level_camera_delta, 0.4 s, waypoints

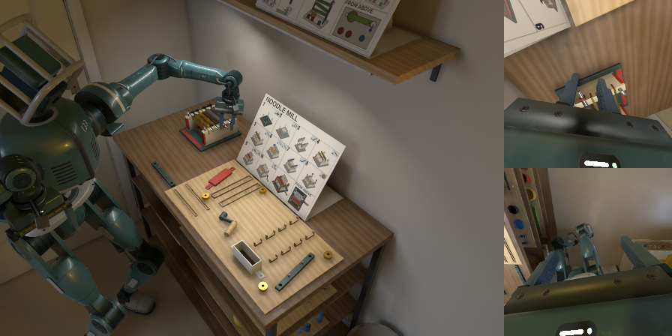R -480 740 602, -1 100 0, -62 0 -78, 110. L -108 932 1338, -16 99 -4, -99 -16 -4, 32. Base. Camera 1854, 0 65 76, 100 0 0

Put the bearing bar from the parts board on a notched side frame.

L522518397501544481500
